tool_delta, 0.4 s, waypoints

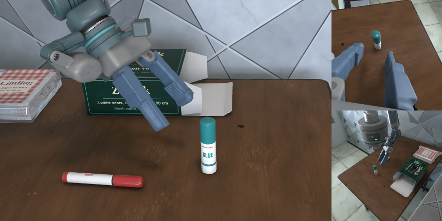R -34 342 587, 52 79 -33, -63 10 -77, 56. Camera 443, -4 48 87, 100 8 0

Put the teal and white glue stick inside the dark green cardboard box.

R507497525513507466500
